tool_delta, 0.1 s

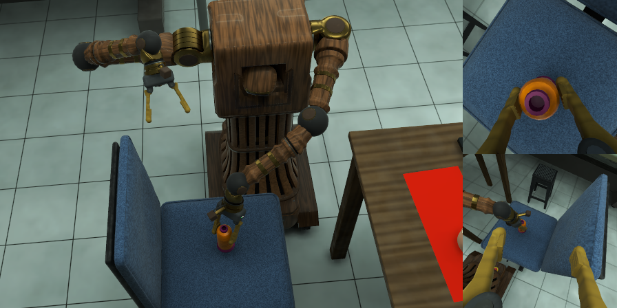R -230 1224 1029, 22 67 -71, -96 2 -28, 100. L -82 1611 836, -24 91 -34, -82 0 57, 51. Camera 2183, -3 81 58, 100 4 0

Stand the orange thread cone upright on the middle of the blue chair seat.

R502501499500501500500 L500500501500500500490
